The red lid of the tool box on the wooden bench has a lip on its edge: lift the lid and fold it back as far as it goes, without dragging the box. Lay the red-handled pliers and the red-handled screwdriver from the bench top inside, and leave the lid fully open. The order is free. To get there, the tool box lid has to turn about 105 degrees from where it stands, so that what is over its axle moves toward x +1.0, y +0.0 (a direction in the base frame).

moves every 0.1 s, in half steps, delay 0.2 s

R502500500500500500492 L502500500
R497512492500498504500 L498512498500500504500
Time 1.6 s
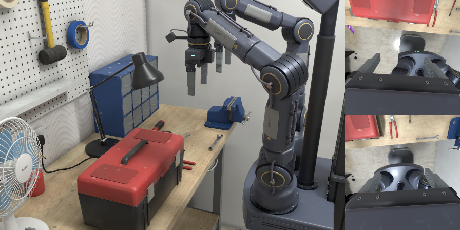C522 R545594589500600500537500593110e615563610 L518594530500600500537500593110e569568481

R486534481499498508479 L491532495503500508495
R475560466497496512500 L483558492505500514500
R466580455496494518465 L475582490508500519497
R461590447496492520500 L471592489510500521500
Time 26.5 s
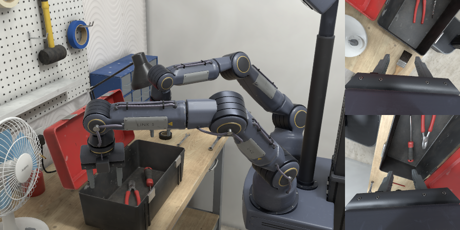C522 R487645556496597524401500486046e555591586 L453645477497597524599500514063e533588468

hold
hold
hold
hold
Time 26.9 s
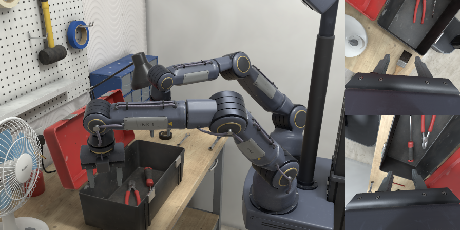C522 R487645556496597524401500486046e555591586 L453645477497597524599500514063e533588468

done
